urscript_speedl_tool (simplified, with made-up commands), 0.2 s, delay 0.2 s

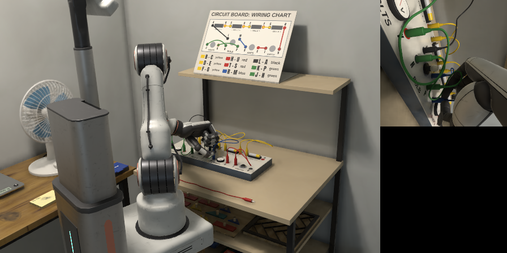R 75 712 1614, 65 70 -30, 55 -16 82, 0, tips 19 54 154, 26 78 156, 9 64 89, -14 60 80, -31 59 73. Camera 1519, -2 34 94, 100 5 0

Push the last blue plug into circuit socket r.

speedl(in_tool([-0.014, 0.005, -0.049, 0.00, 0.00, 0.00]), a=5)
rq_move(237)
set_thumb([0.002, -0.015, 0.003])
set_index([-0.004, 0.016, 0.003])
set_middle([0.000, 0.000, 0.000])
set_ring([0.000, -0.002, 0.002])
set_little([0.002, -0.003, 0.006])
